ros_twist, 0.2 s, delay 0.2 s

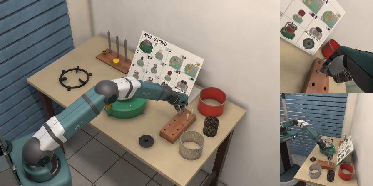R 802 89 98, 6 0 -100, 99 10 6, 0, tips 15 37 124, 16 54 126, 7 43 71. Base. Camera -6 -870 1427, 36 61 -70, 86 -51 0

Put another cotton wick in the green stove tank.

twist: {linear: {x: -0.062, y: 0.043, z: 0.140}, angular: {x: 0.00, y: -0.01, z: 0.04}}
gripper: {position: 0.000}
thumb: {thumb_x: 0.000, thumb_y: -0.010, thumb_z: 0.001}
index: {index_x: -0.001, index_y: 0.012, index_z: 0.003}
middle: {middle_x: 0.000, middle_y: 0.000, middle_z: -0.008}
cmd_vel: {linear: {x: 0.000, y: 0.000}, angular: {z: 0.00}}
